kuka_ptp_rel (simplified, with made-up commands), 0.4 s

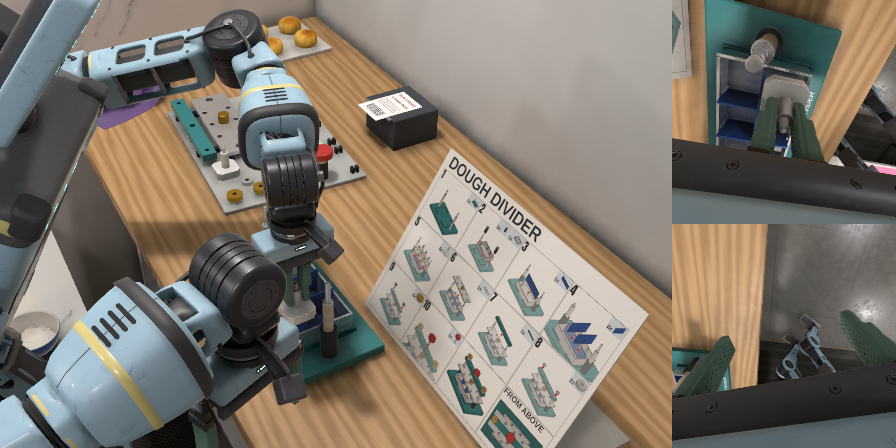R joints 141 64 -92 104 -76 105 -98, 468 -363 1058, 0 0 -100, -64 -77 0, 110. L joints 133 9 -104 89 105 -78 17, 490 -13 930, 0 0 -100, -87 -50 0, 15. Torso joints 385. Base. Camera 577 -953 1789, -2 79 -61, 100 2 -1

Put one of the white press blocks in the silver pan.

L: PTP_REL {A1 -0.81, A2 -0.01, A3 -0.33, A4 -0.05, A5 -0.54, A6 0.46, A7 -0.01}
L: GRIP(0.0)
